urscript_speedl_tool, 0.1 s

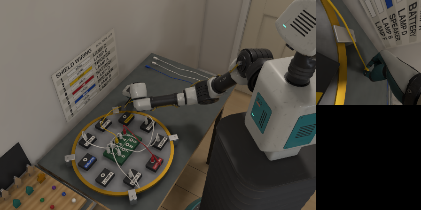R -125 1122 1104, 26 92 30, -75 0 66, 0, tips 17 38 124, 16 58 125, 6 45 63, -10 42 56, -22 42 51. Base. Camera 1142, 0 72 69, 100 0 0

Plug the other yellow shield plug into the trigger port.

speedl(in_tool([-0.010, 0.011, -0.089, 0.00, 0.00, 0.00]), a=5)
rq_move(255)
set_thumb([0.000, 0.000, 0.000])
set_index([0.000, 0.000, 0.000])
set_middle([0.000, 0.000, 0.000])
set_ring([0.000, 0.000, 0.000])
set_little([0.000, 0.000, 0.000])
set_base([0.000, 0.000, 0.00])
